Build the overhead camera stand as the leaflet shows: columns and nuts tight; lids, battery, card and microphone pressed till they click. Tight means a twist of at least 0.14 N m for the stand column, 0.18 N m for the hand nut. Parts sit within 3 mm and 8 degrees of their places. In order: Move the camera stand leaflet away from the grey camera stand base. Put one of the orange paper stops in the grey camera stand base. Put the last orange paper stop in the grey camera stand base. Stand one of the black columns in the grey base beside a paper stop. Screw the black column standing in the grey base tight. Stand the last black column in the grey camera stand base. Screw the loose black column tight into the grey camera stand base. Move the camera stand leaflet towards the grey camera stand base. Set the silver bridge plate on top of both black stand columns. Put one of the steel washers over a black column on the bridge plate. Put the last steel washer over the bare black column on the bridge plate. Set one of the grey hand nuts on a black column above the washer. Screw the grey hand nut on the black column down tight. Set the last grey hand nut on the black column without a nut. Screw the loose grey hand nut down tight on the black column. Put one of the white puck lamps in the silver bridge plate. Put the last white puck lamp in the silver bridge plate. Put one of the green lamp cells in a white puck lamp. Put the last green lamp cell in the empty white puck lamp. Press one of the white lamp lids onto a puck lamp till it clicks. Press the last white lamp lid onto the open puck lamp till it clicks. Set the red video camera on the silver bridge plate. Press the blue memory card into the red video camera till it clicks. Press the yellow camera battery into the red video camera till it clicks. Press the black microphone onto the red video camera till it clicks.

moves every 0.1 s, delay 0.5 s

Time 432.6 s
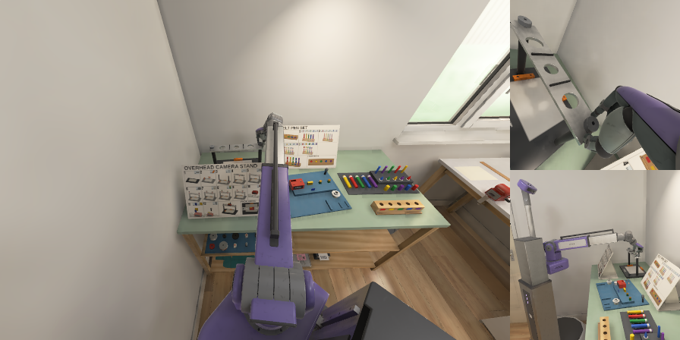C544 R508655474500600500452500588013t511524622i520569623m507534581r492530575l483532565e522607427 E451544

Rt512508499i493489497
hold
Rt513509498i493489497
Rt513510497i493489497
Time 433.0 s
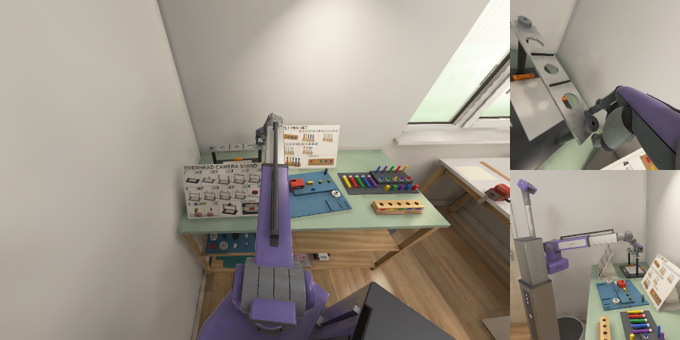C544 R507655474500600500452500588000t499533622i531560622m507534581r492530575l483532565e522607427 E451544

Rt514511496i493489496
Rt514512495i494488496
Rt513514495i495486496
Ri496485496
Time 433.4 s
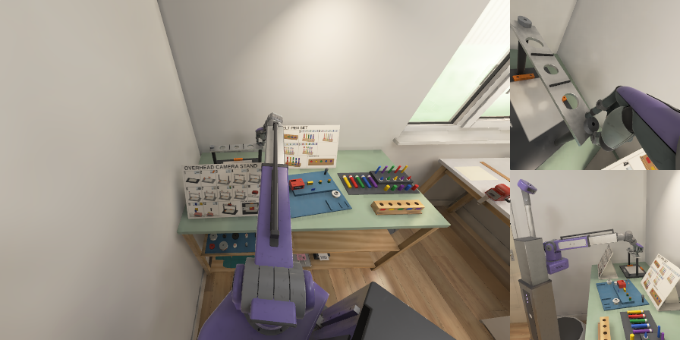C544 R507655474500600500452500588000t502533622i528559622m507535581r492530575l483532565e522607427 E451544

Rt509515495
Rt502497499i498501500
Rt500495499i499504500
Rt499496499i501504500
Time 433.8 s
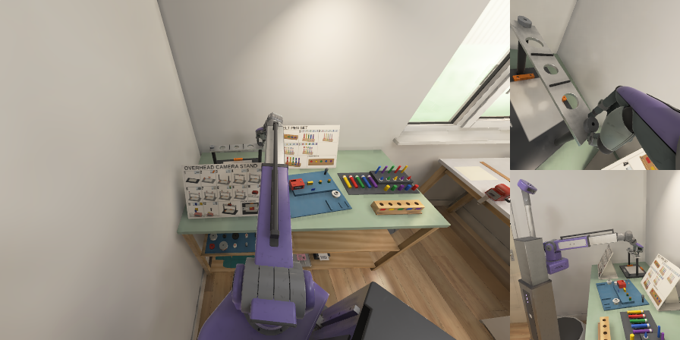C544 R508655474500600500452500588005t509529622i522564623m507534581r492530575l483532565e522607427 E451544

Rt493498500i506501501
Rt487502500i512497500
Rt485507500i514493499
Rt490509500i510492499
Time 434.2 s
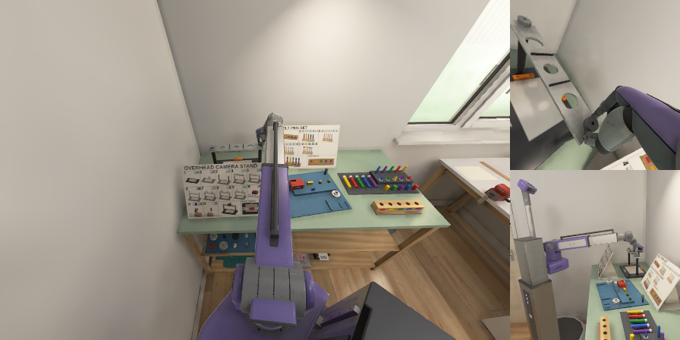C544 R508655474500600500452500588008t515527622i516566623m507534581r492530575l483532565e522607427 E451544

Rt498510500i502491499
Rt507512499i495488497
Rt511514498i491486496
Rt512509499i493489497
